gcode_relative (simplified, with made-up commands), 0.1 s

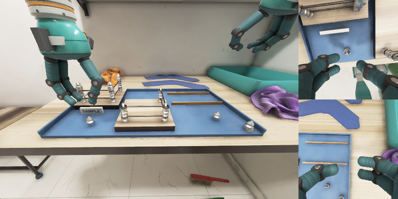R 521 -287 195, 46 3 -89, 8 -100 1, 29, tips 0 -24 130, 12 23 131, -12 23 131. L 409 155 96, 0 0 -100, -16 -99 0, 29, tips 0 23 145, 12 -23 147, -12 -22 146. Base. Head -1 28. Camera 193 -1 203, 89 -1 -46, -1 -100 0

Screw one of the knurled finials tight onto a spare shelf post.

T2 G91 G1 X-0.1 Y0.1 Z-13.1
